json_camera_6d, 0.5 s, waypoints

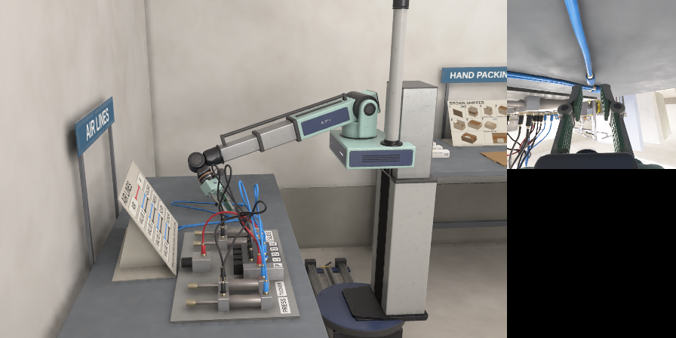R -106 157 2066, 55 80 -24, 65 -22 73, 26. Base. Camera 1591, -1 -96 -28
{"arm": {"position": [-0.106, 0.157, 2.066], "rotation": [-0.529, 0.552, 0.644, 0.650, -0.224, 0.726], "gripper": 0.026}, "base": [0.000, 0.000, 0.000]}

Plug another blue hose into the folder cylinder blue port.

{"arm": {"position": [-0.105, 0.171, 2.069], "rotation": [-0.528, 0.554, 0.643, 0.650, -0.223, 0.726], "gripper": 0.026}, "base": [0.000, 0.000, 0.000]}
